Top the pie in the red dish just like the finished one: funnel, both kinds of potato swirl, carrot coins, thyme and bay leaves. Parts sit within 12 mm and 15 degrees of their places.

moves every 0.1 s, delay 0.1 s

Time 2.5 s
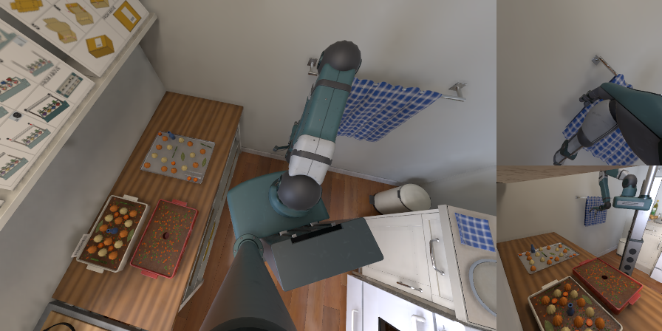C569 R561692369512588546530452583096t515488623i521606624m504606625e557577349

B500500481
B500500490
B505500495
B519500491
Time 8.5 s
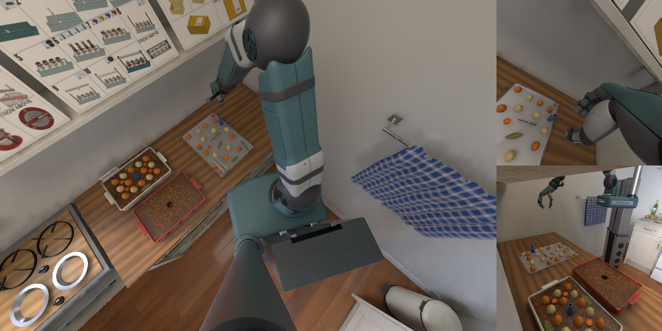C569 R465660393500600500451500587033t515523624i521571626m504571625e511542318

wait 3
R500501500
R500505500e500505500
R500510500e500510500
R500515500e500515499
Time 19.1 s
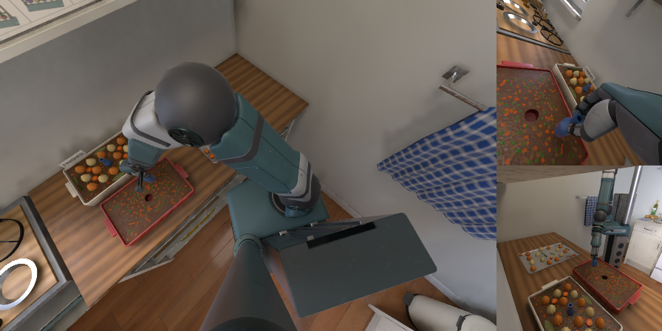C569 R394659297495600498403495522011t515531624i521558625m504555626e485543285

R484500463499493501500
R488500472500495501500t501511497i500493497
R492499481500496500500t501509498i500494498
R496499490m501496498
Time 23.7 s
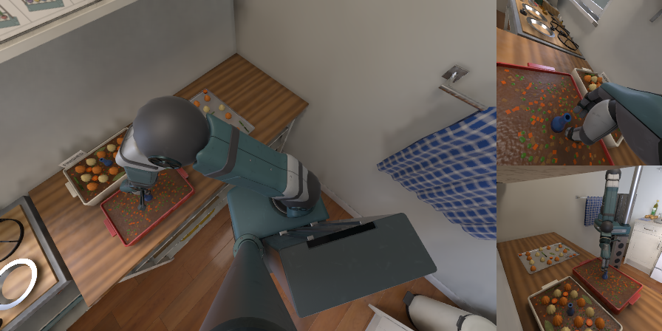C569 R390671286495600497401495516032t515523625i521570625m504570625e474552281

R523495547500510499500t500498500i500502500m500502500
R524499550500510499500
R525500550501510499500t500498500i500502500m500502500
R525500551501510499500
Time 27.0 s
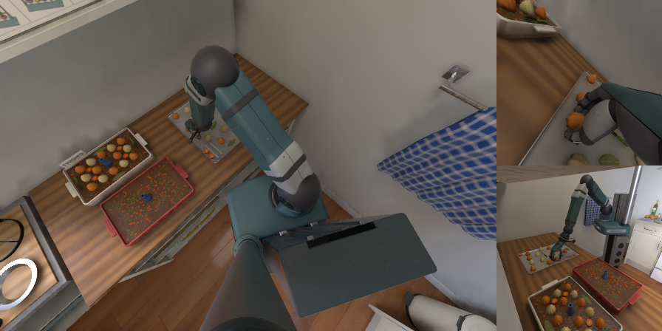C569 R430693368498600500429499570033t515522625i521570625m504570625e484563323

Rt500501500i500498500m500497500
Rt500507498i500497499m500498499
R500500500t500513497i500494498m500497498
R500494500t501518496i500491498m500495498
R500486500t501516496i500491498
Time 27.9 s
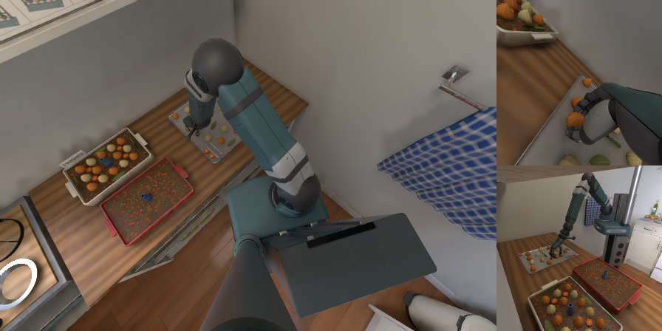C569 R430686367498600500429498570028t515525624i521568625m504569625e487558320

R500492500
hold
Rt500511497
hold
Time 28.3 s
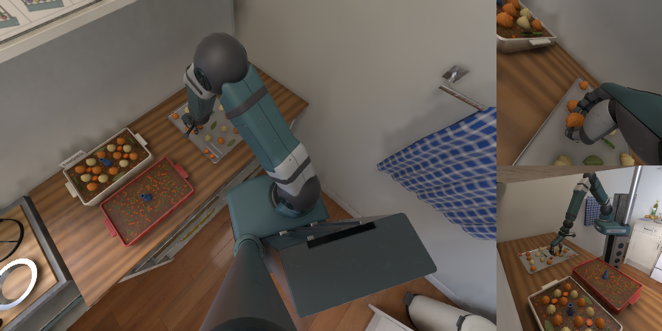C569 R430682367498600500429499570029t516524625i521568625m504568625e488555318

hold
R500489500
R500478498500499500500
R498471486500497500500
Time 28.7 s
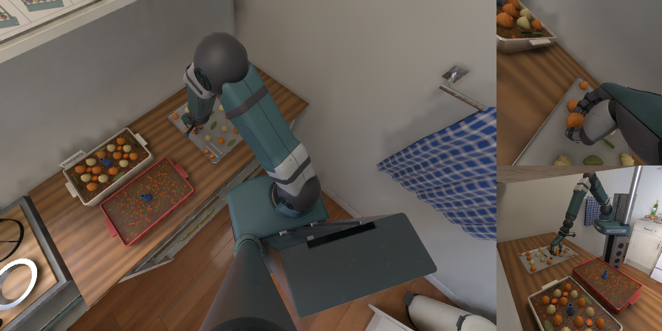C569 R430680367498600500429499570029t515524624i521568625m504568625e489554318

R495472472500495500500
R493481459500493500500
R492492451500491500500t502513497i500493498
R491499447499490500500t502515497i499492498m500495498
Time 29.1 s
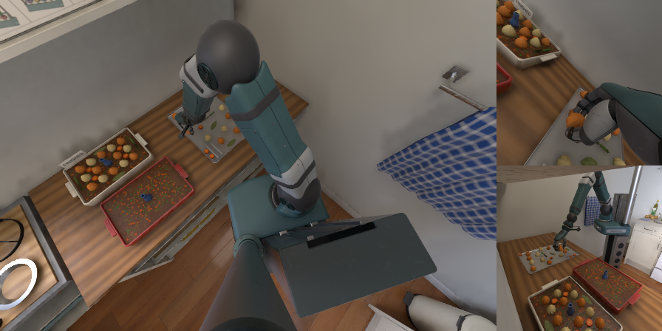C569 R428670357497600500424498565029t515524624i521568625m504568625e493546309

R490500446499489500500t502517496i499491498m500494498
R490500445499489500500
R490500446499488500500t501516496
R490500445500488500500
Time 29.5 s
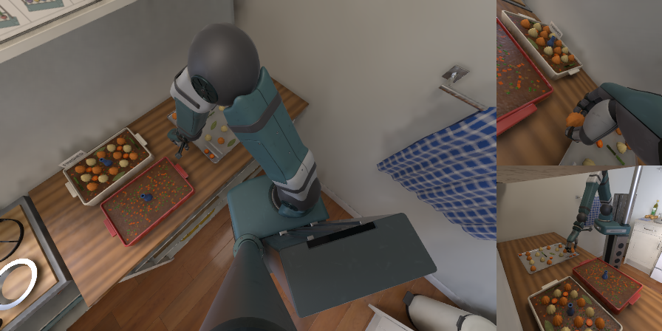C569 R425669335498600500415498553028t516525624i521568625m504568625e492542300

R490500445499488500500
R490500444499488500500
R490500444499487500500
R490504445500487500500
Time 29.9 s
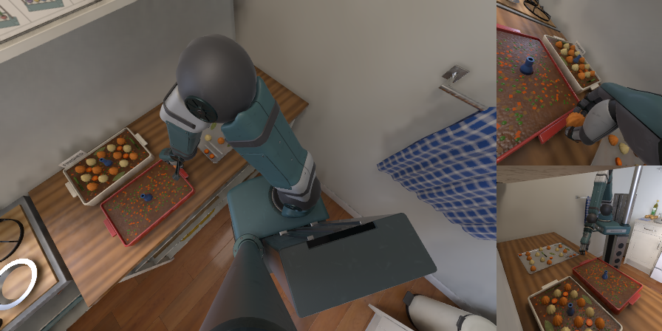C569 R421669312498600499407498537028t516525624i521568625m504568625e491540291

R491509448499488500500
R493520461499491500500
R495528475499495500500
R497528487
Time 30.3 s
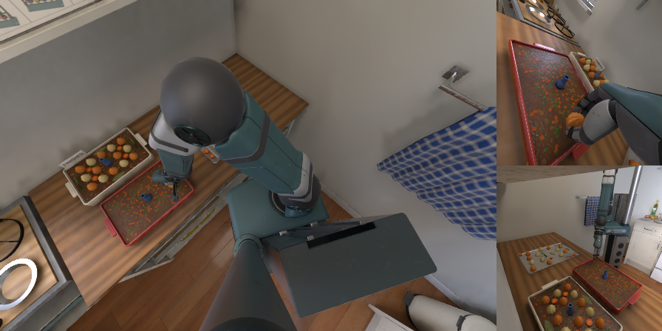C569 R418674293499600499402499520028t516525624i521568625m504568625e486542284

R499523494500499501500
R500517497
R500512499t501512497i500493498m500496498
R500507500t500504499i500497499m500499499
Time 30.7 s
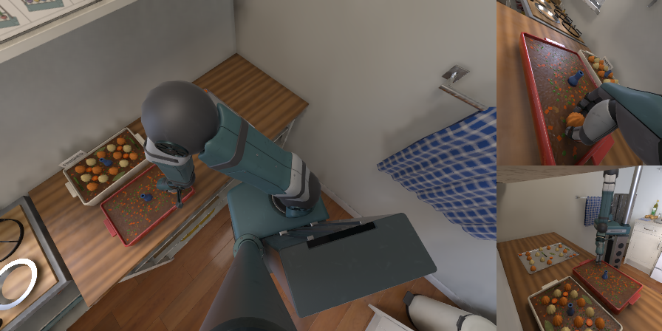C569 R418684289498600499402498518028t516525624i521568625m504568625e478549284

Rt500499500i500501500m500501500
Rt500497500i500503500m500503500
Rt500496500i500505500m500504500
hold
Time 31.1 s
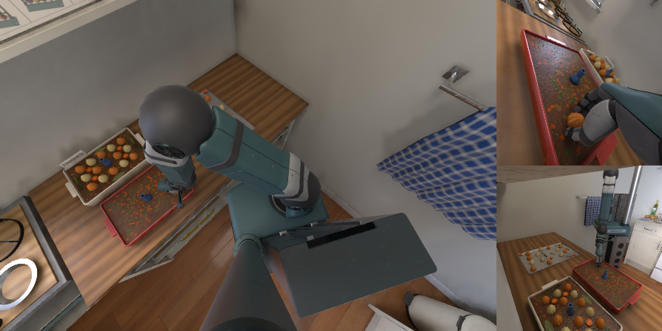C569 R418686289498600498402498518032t516522624i521570625m504570625e476550284

Rm500503500
hold
hold
hold
R500489500
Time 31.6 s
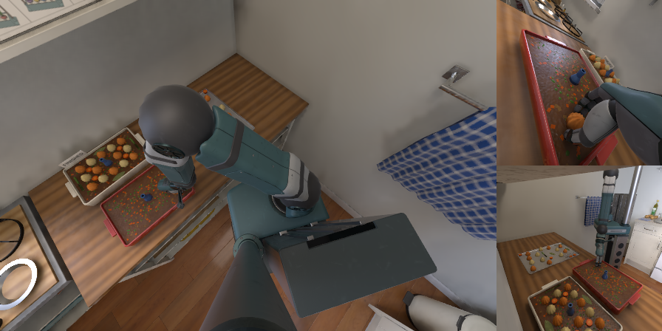C569 R418685289498600498402498518039t515520624i521573625m504574625e476550284

R501477501
R505466508500502500500
R510463518500505499500i500501500
R517473531500509499500
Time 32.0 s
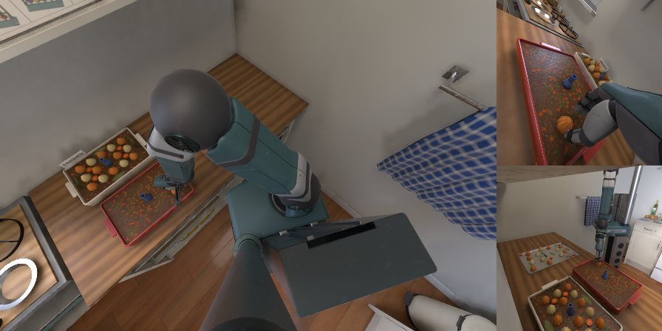C569 R419675292498600499402498520039t515520624i521573625m504574625e483544284

R524486541500511500500t500499500m500501500
R526495547500513500500i500501500
R526499549500514500500
R527501549500514499500
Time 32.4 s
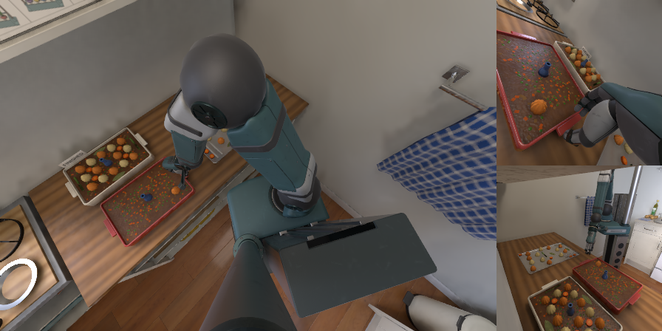C569 R428669308497600498407498537041t515519624i521575625m504575625e494538288

R528501550501514499500t500499500i500501500m500501500
R528501550501514500500
R528500550501514500500t500499500i500501500m500501500
R529500551501514499500
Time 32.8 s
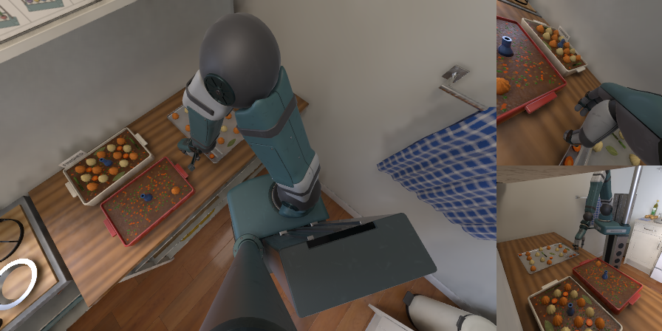C569 R439669328497600499417498555042t515518624i521576625m504576625e498537296

R529500551501514499500t500499500i500501500m500501500
R529501550500514499500
R529501550501513500500t500499500m500501500
R529501551501513500500t500499500
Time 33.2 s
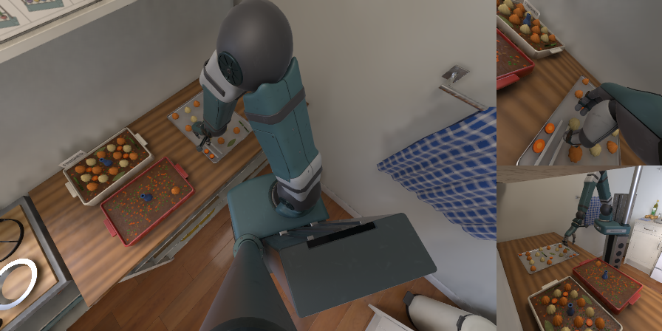C569 R450669349498600499430499571044t515517624i521577625m504577625e503538303

R529501550501513500500t500499500i500501500m500501500
R529502549500512499500t500499500
R527506546500511499500
R522514536501508500500
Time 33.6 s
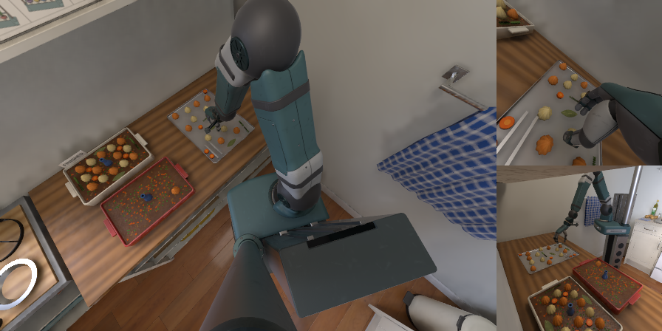C569 R461670369498600499444499583046t515517624i521577625m504578625e507540312

R516522525501505500500
R509522514501503500500
R504517506
R503510501
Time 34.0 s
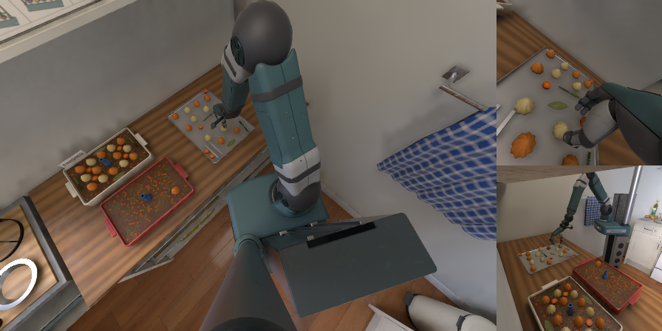C569 R466678377498600500450499586046t515516624i521577625m504578625e506546321

hold
hold
R500500500
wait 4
R500500501
hold
hold
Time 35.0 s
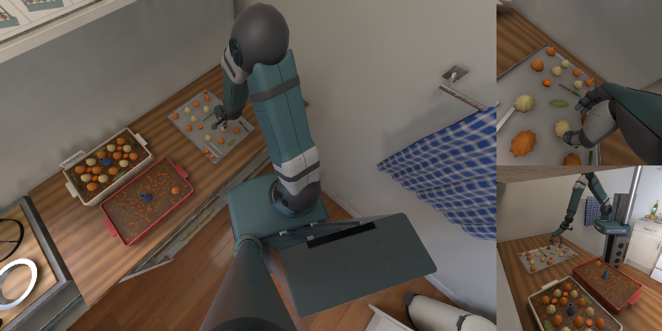C569 R467679378498600501450498586046t515516624i521577625m504578625e505548323

hold
R499507500
R499515500
R499521500
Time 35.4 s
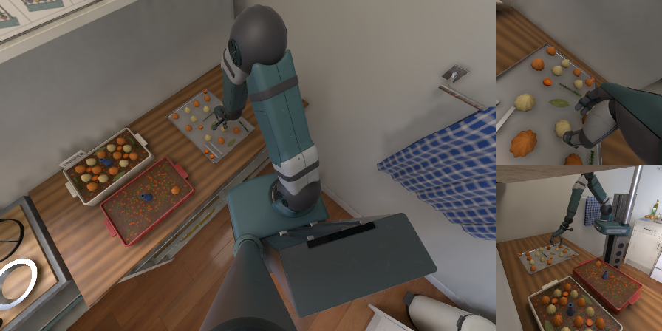C569 R466681378498600500450498586046t515516624i521577625m504578625e505548324

R500522500
R500519500
R500515500t500505500i500496500m500495500
R500512500
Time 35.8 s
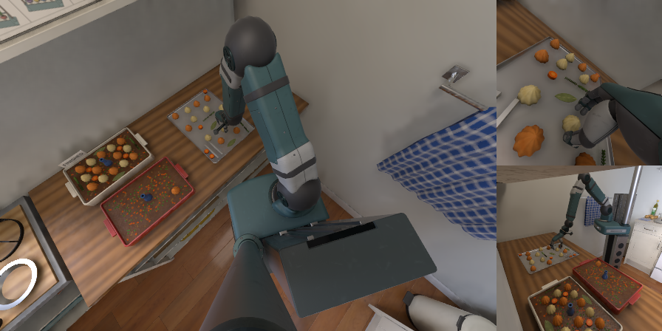C569 R466690378498600500450498586046t515517624i521577625m504578625e502555329

R500509500t500505500i500496500m500495500
R500505501t500504500i500496500m500495500
Rt500504500i500496500m500495500
Rt500504500i500496500m500495500
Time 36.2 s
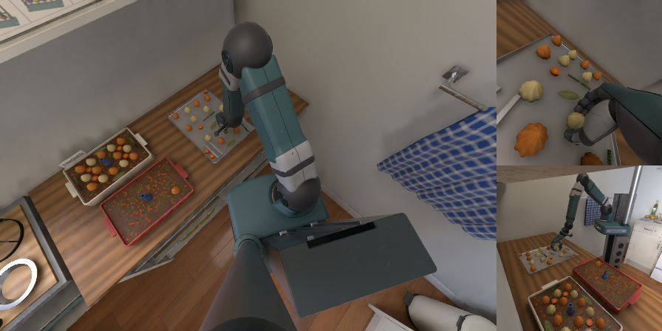C569 R466693378497600500450498586035t515522624i521572625m504571625e500558331

Rt500499500i500496500m501500500
Ri500496500m500501500
R501500500t500502499i500501500m500499499
R501493499t500509498i500498499m500496499
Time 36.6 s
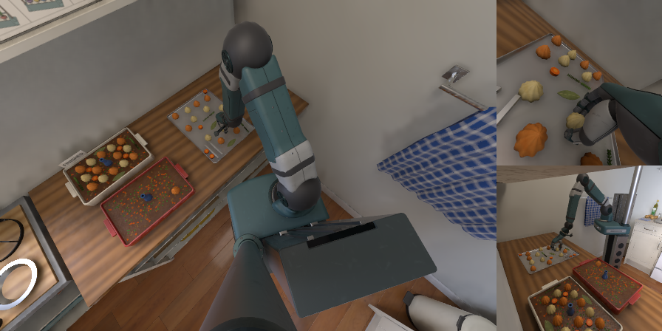C569 R466693378498600500450498586033t515521625i521568625m504570626e500558331

R500486500t501514498i500495499m500495499
R500480500t500512498i500493499
R500478500m500495498
R500481500i499493498m500494498
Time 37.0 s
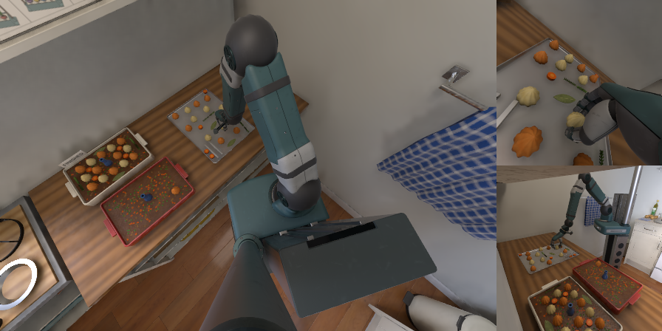C569 R466687378497600501450498586030t516524624i522569625m504570626e502554328

R500486500
R500492500
Rt501511498
hold
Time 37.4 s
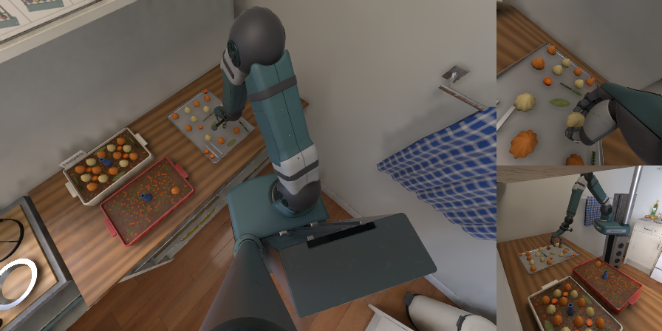C569 R466682378497600501450498586029t515524624i521567625m503569625e504549324

Rt501512497
hold
hold
R500490500
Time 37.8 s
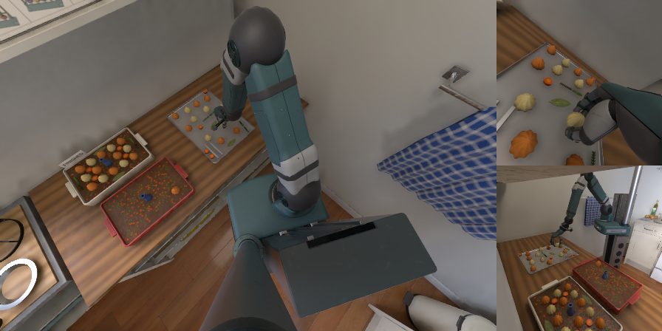C569 R466682378497600501450498586029t516524624i521568625m503569625e504549324

R498478498500499500500t500512497i500493498m501494498
R492471488500497500500
R485471475500494500500
R478481464500491500500t500513497
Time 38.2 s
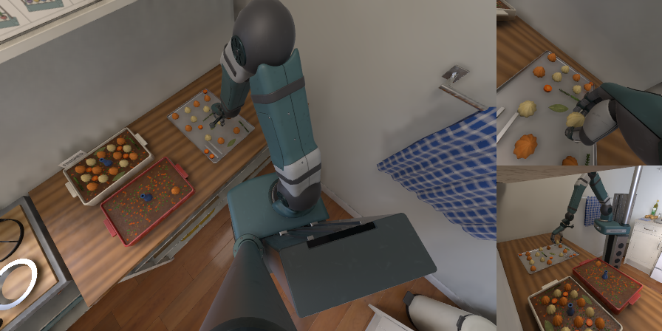C569 R464673374497600501447498585029t516524624i522567625m504569625e507544319

R474493457499489500500t500514497i499492498m501493498
R472499455499488500500
R470500454500487500500
R470500452500487500500
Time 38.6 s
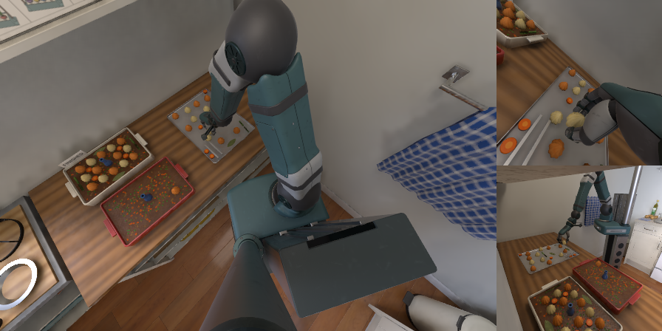C569 R454669357498600500434498575029t515524624i521567625m504569625e505539309

R470500452499487500500
R470500452499487500500
R470500451499486500500
R470500451500486501500
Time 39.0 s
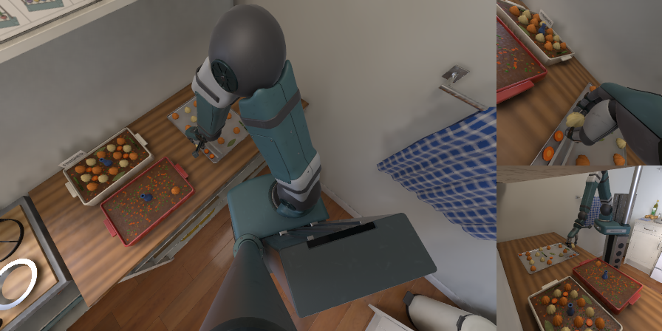C569 R442669337498600500420499560029t515524624i521567625m504569625e500538301

R470500451500486501500
R470501451499486500500
R470501450499487500500
R470500450499487501500
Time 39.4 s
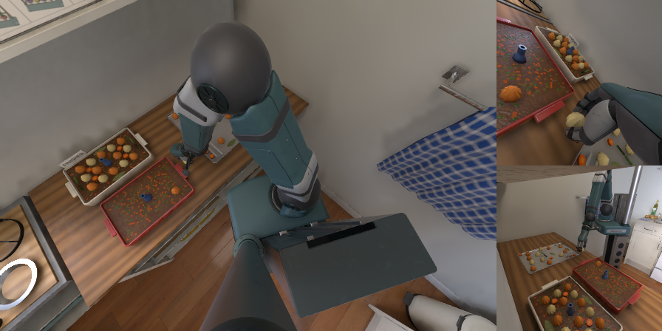C569 R430669318499600499410499543029t515524624i521567625m504569625e496538294

R470499451499487501500
R471500450499487500500
R471501450499487500500
R471504451500488501500
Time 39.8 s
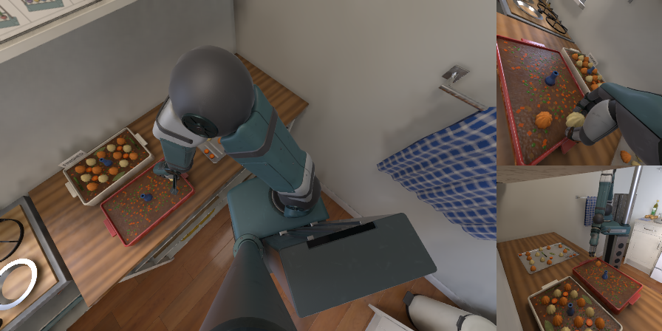C569 R418669298499600499403499525029t515524624i521567625m504569625e490540286

R473509454499489501500
R480520465499492500500
R488528477499495500500
R494528488
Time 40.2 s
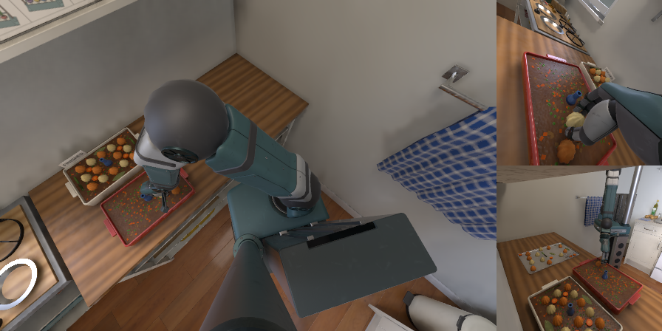C569 R409675282499600499401499511029t515524624i521567625m504569625e482545280

R498523495
R500517498
R500512499500500501500t501511498i499495499m500495499
R500507500t500504500i500498500m500498500
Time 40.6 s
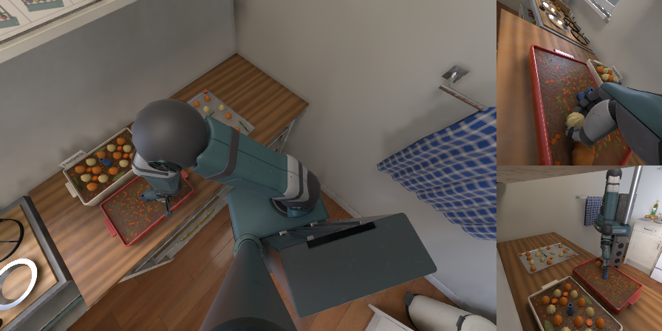C569 R408684280499600498401499510029t515524624i521567625m504569625e475551279

R500502500t500499500i500501500m500501500
Rt500497500i500503500m500503500
Rt500497500i500503500m500504500
hold
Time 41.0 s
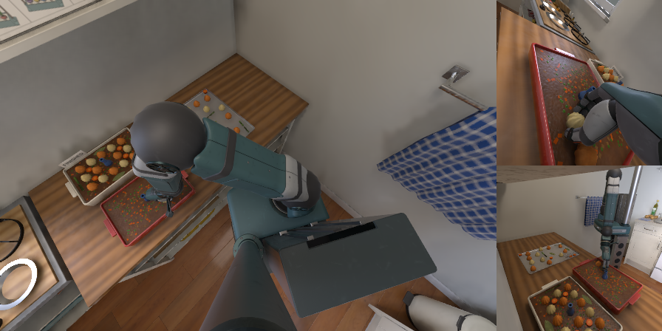C569 R408685280498600498401498510034t515522624i521570625m504572626e473553279

Ri500502500
Ri500502500
Ri500502500
hold
Ri500501500
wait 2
R500489500
R500477502
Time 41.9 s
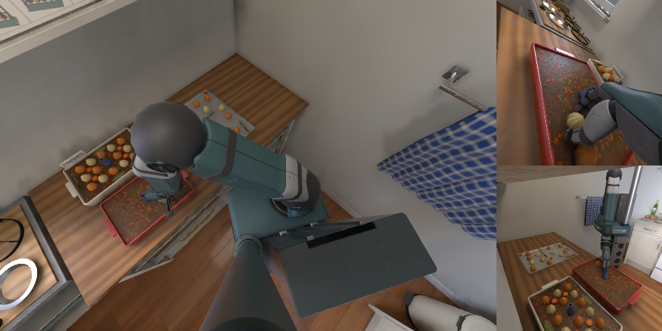C569 R408685280498600498401498510038t515520625i522573625m504574626e473553279

R502466510500502500500
R504463521500505500500t500499499i500501500
R505473536500508500500
R507487548500511499500t500499500m500501499
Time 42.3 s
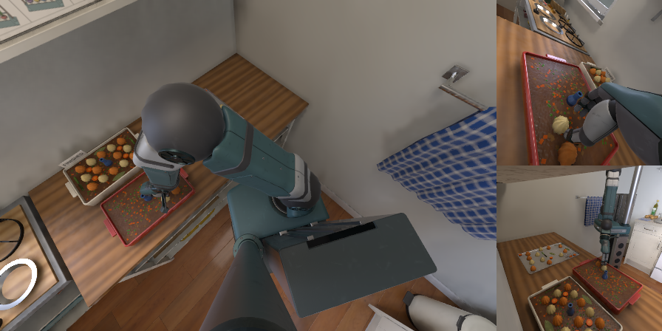C569 R408673284498600498401498514039t515520624i522574625m504574626e482544280

R508496554500512499500
R508499556500512500500t500499500i499501500
R508500556501512500500
R508500557501512500500t500499500i500501500m500501500
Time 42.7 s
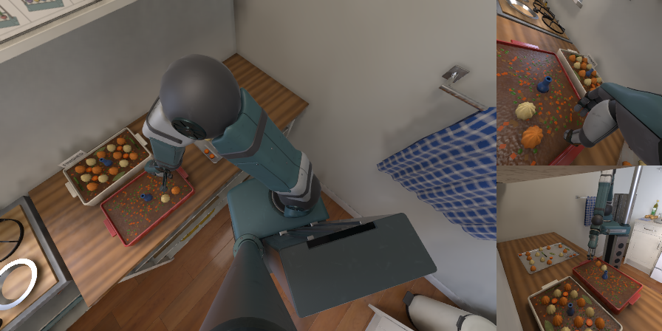C569 R411669305498600498405499530041t515519624i521574625m504575625e486543288

R509500557500512500500
R509500557500512500500i500501500
R509500557501511500500
R509500557501510500500t500499500m500501500
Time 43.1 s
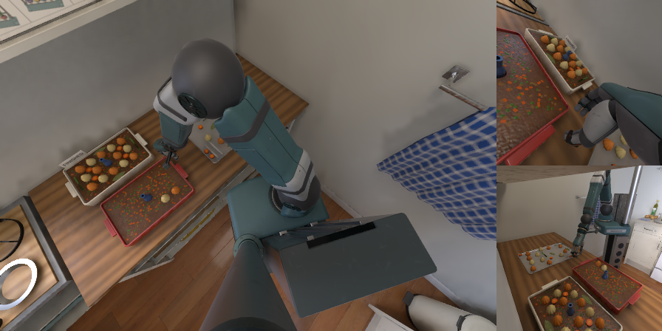C569 R414669328498600498412499547043t515518624i521575625m504576625e487544298

R510500557501510500500
R510501556500510500500i500501500
R509500556500510500500
R510500556501509500500t500499500m500501500
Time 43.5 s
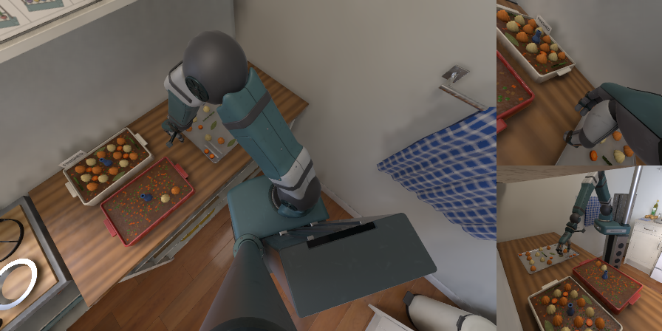C569 R417669352498600499420499560044t515517624i521576625m504576625e488548307

R510500556501509500500
R509500556501509500500i500501500
R509502554500508500500
R509506551501507500500
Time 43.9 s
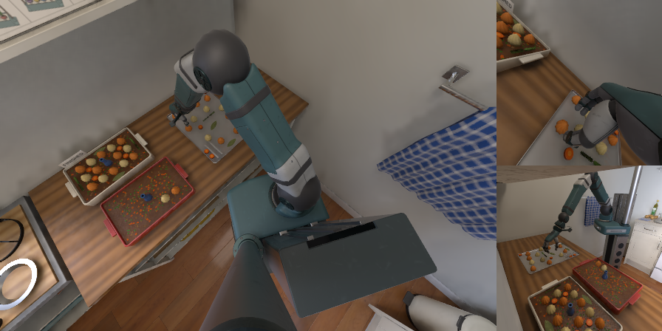C569 R420669375498600499429499570045t515517624i521577625m504577625e489553317

R508513540501506500500
R506520527501504501500
R503521514
R501518505
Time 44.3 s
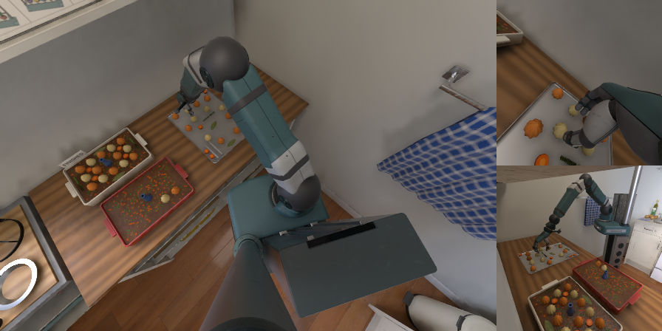C569 R423675392498600499435499576046t515517624i521577625m504577625e489562326

R501509501500500500500
R501503500
hold
hold
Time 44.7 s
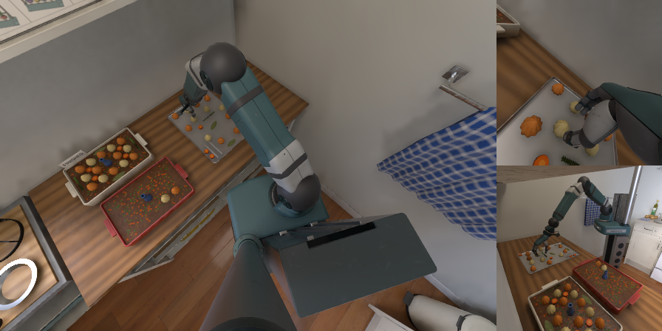C569 R423680394498600500435499576046t515517624i521577625m504577625e488565328

hold
R500507500
R500515500
R499521500
R499522499
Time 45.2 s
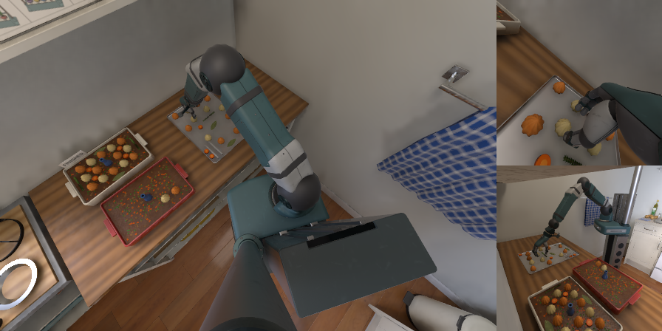C569 R423683394498600500435499576046t515517624i521577625m504577625e487567329

R500520499
R500515500t500505500i500496500m500495500
R500511500
R500509500t500505500i500496500
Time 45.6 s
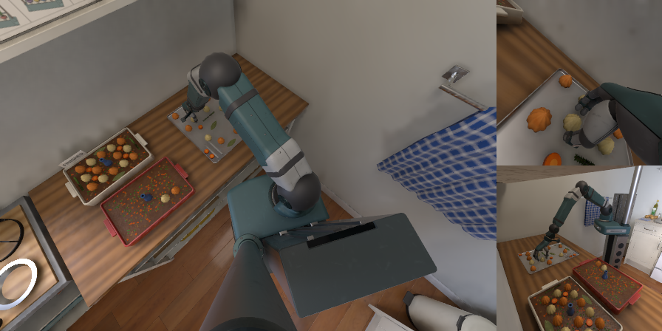C569 R423691394498600500435499576044t515517624i521577625m504576625e485572331

R500506500t500504500i500496500m500496500
Rt500504500i500496500m500496500
Ri500496500m500496500
Rt500504500i500496500m500495500
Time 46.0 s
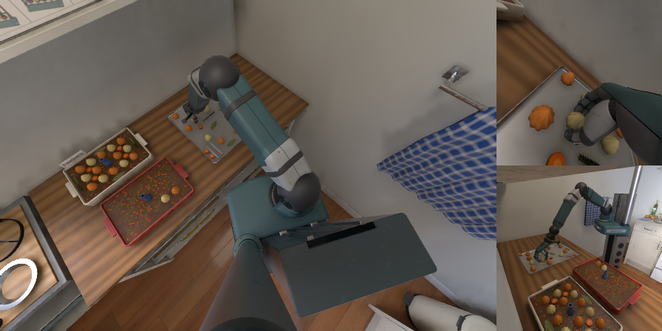C569 R423693394498600500435499576034t515522624i521571625m504570625e484574332

Rt500501500i500501500m501500500
R500500500t500507499i500498500m500499500
R500494500t501513498i500494499m500498499
R500486500t501517496i500490498m500495498
R500479500t501514496
